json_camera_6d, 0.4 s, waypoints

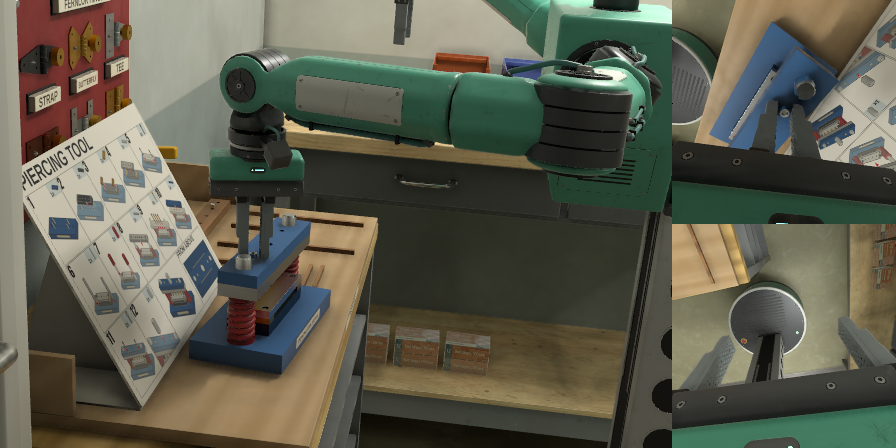R 125 -356 1853, -7 95 30, 16 -29 94, 110. L -102 30 1218, -5 95 31, -99 0 -17, 14. Base. Camera 566, 6 -95 -31
{"right": {"position": [0.125, -0.356, 1.853], "rotation": [-0.986, -0.111, 0.129, 0.156, -0.291, 0.944], "gripper": 0.110}, "left": {"position": [-0.102, 0.030, 1.218], "rotation": [0.164, 0.318, -0.934, -0.985, 0.002, -0.172], "gripper": 0.014}, "base": [0.000, 0.000, 0.000]}

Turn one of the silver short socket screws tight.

{"right": {"position": [0.125, -0.356, 1.853], "rotation": [-0.986, -0.111, 0.129, 0.156, -0.289, 0.944], "gripper": 0.110}, "left": {"position": [-0.103, 0.030, 1.218], "rotation": [0.834, 0.223, -0.505, -0.548, 0.231, -0.804], "gripper": 0.014}, "base": [0.000, 0.000, 0.000]}
